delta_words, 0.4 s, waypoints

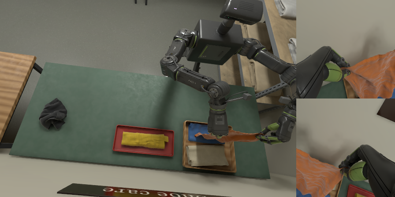R 378 639 69, 31 92 -22, -11 -19 -97, 0, tips 15 41 124, 25 49 125, 6 45 125, -10 43 56, -22 42 51. L 580 643 53, -37 91 -16, 11 22 97, 0, tips 14 -43 124, 24 -48 125, 6 -50 126, -10 -43 56, -22 -42 51. Base. Camera 1005, 8 94 33, 100 -8 0

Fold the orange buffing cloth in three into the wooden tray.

R left 4 down 8 near 37 tipaway 0t506539477i493480490m497484488r500500500l501499501 L left 4 down 7 near 38 tipaway 1t507460476i493519491m498520487r500500500l501501501 B500501500
